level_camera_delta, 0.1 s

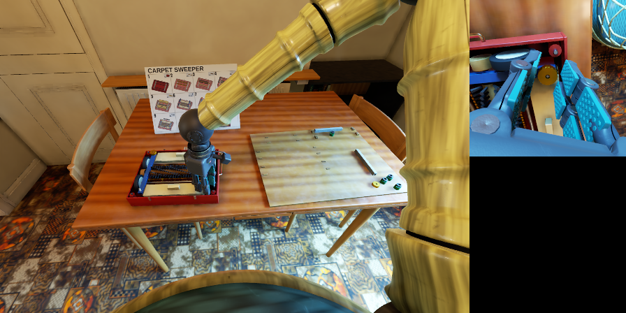R -98 518 399, -2 100 0, -35 0 -94, 29. Base. Head -8 44. Camera 1373, 0 70 71, 100 0 0

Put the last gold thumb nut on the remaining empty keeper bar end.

R500500500500500500507 B500500500
